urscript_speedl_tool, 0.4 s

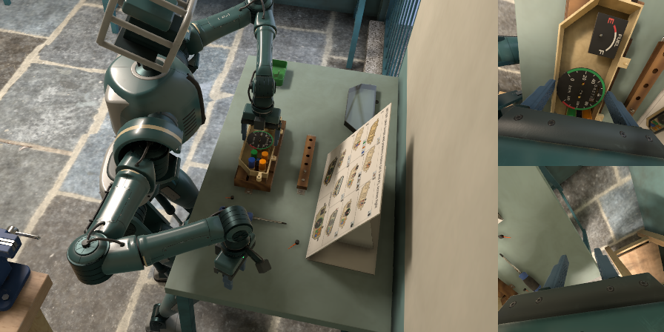R -4 1106 657, 0 100 0, -49 0 -87, 49. L 68 1179 1200, 0 100 -1, 98 0 -21, 93. Base. Camera 1256, 2 74 68, 100 -3 0

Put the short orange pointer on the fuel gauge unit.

speedl(in_tool([0.000, 0.000, 0.000, 0.00, 0.00, 0.00]), a=5) # right
rq_move(141) # right
speedl(in_tool([-0.046, -0.011, -0.071, 0.00, 0.01, -0.35]), a=5) # left
rq_move(132) # left
set_base([0.000, 0.000, 0.000])
